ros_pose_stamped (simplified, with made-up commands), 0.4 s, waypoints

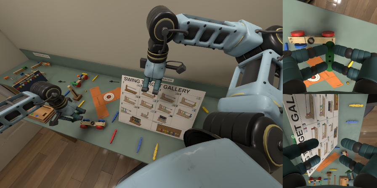R 335 -232 317, 0 0 -100, -64 77 0, 35, tips 19 -26 110, 19 26 110, -19 26 110, -19 -26 110. L 520 126 112, 0 0 -100, 57 82 0, 6, tips 19 11 108, 19 -11 108, -19 -11 108, -19 11 108. Base. Head -32 50. Camera 119 -41 619, 54 -34 -77, -53 -85 0
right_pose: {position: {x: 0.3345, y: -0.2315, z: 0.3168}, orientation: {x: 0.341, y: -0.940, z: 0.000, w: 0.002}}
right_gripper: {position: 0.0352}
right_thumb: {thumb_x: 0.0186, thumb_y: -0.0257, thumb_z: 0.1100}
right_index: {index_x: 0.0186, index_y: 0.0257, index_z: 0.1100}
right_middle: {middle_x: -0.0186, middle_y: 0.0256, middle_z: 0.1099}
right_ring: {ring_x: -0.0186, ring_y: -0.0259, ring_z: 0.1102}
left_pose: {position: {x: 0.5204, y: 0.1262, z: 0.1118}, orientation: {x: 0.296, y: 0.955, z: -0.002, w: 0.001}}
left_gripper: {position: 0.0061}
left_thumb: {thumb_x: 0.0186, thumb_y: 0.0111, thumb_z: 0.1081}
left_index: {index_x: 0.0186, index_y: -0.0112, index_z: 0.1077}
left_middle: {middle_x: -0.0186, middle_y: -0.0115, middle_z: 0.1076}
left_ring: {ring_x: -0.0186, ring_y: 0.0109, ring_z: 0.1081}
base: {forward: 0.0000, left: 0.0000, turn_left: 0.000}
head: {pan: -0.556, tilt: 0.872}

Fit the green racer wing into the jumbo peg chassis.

right_pose: {position: {x: 0.3336, y: -0.2327, z: 0.3168}, orientation: {x: 0.341, y: -0.940, z: -0.001, w: 0.001}}
right_gripper: {position: 0.0353}
right_thumb: {thumb_x: 0.0186, thumb_y: -0.0262, thumb_z: 0.1093}
right_index: {index_x: 0.0186, index_y: 0.0261, index_z: 0.1094}
right_middle: {middle_x: -0.0186, middle_y: 0.0259, middle_z: 0.1098}
right_ring: {ring_x: -0.0186, ring_y: -0.0268, ring_z: 0.1100}
left_pose: {position: {x: 0.5270, y: 0.1253, z: 0.0880}, orientation: {x: 0.296, y: 0.955, z: -0.002, w: 0.002}}
left_gripper: {position: 0.0000}
left_thumb: {thumb_x: 0.0186, thumb_y: 0.0092, thumb_z: 0.1067}
left_index: {index_x: 0.0186, index_y: -0.0072, index_z: 0.1042}
left_middle: {middle_x: -0.0186, middle_y: -0.0087, middle_z: 0.1061}
left_ring: {ring_x: -0.0186, ring_y: 0.0079, ring_z: 0.1064}
